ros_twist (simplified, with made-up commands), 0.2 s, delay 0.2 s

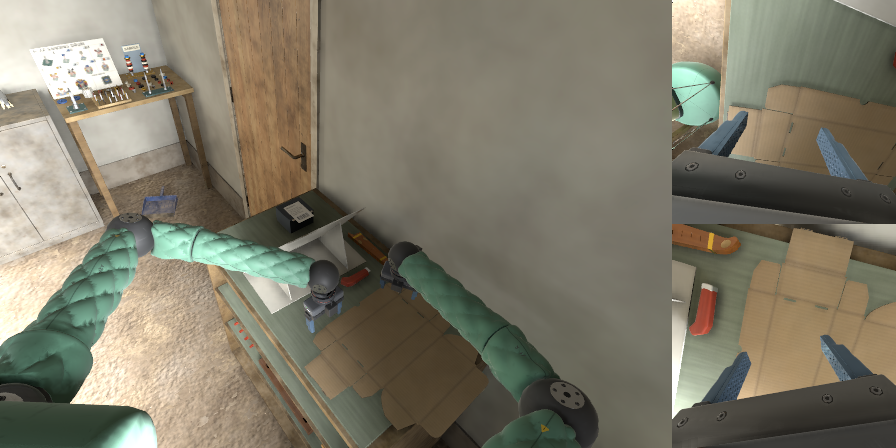R 933 -15 161, 23 4 -97, 14 -99 0, 91. L 727 130 137, 5 -2 -100, 95 -32 5, 90. Base. Camera 167 -212 1135, 64 36 -68, 53 -85 4

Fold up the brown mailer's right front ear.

right_twist: {linear: {x: -0.008, y: 0.000, z: -0.005}, angular: {x: 0.00, y: 0.05, z: -0.01}}
right_gripper: {position: 0.091}
left_twist: {linear: {x: -0.002, y: -0.006, z: 0.003}, angular: {x: 0.00, y: 0.00, z: 0.00}}
left_gripper: {position: 0.090}
cmd_vel: {linear: {x: 0.000, y: 0.000}, angular: {z: 0.00}}
